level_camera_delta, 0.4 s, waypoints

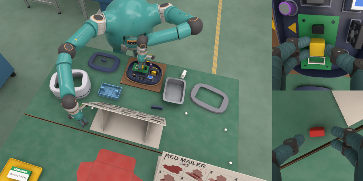R -321 1055 431, 0 100 0, 71 0 -70, 42, tips 0 -30 146, 12 29 147, -12 29 147. L 42 1036 820, 0 100 2, -28 2 -96, 19, tips 0 17 144, 12 -19 146, -12 -18 146. Base. Camera 1100, 0 86 52, 100 0 0

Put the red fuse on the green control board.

R500500500t500500500i500500500m500500500 L499515500501500499485t500487495i500510497m500511497 B500500500
